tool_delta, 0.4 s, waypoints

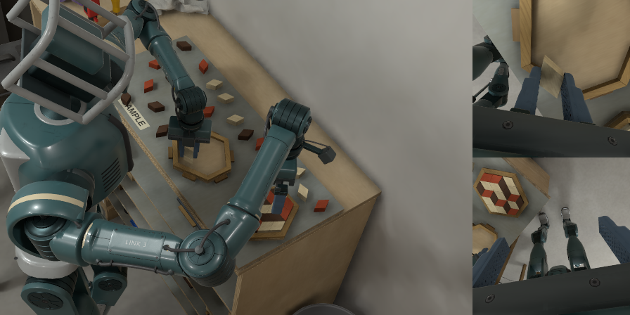R 179 1131 853, 0 100 0, -3 0 -100, 110. L -10 1453 1193, 0 100 1, 100 0 -6, 26. Base. Camera 1527, 6 77 63, 100 -8 0

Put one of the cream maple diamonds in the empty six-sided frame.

R500500500 L507489502500500483495 B500500500
